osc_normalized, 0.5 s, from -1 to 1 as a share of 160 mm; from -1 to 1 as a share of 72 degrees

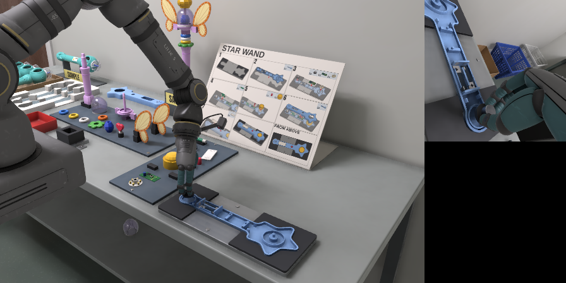R 363 -202 39, 0 0 -100, -87 -50 0, 11, tips 12 27 105, 17 52 106, 3 51 105. Base. Camera -223 -732 527, 71 56 -43, 62 -79 0

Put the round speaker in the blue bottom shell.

[0.001, 0.000, -0.073, 0.000, 0.000, 0.000, 1.00, 0.000, 0.000, 0.000, 0.000, 0.000, 0.000, 0.000, 0.000, 0.000, 0.000, 0.000, 0.000]
